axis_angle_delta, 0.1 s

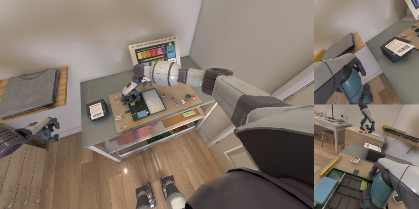R 625 9 28, -24 0 -97, 4 100 -1, 18, tips 24 32 133, 26 84 135, 9 55 90. L 483 441 112, -1 0 -100, -100 -8 1, 17, tips 24 -32 133, 26 -84 135, 8 -54 93. Camera 100 -21 733, 53 -17 -83, -31 -95 0

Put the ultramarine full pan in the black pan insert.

right position: 0.8 -1.2 1.6; rotation: -0.07 0.02 -1.00 6.5; gripper: 1.7; thumb: 0.0 -0.1 0.0; index: 0.0 0.1 0.0; middle: -0.1 0.0 0.2
left position: 0.0 0.0 0.0; gripper: 1.7; thumb: 0.0 0.0 0.0; index: 0.0 0.0 0.0; middle: 0.0 0.0 0.0
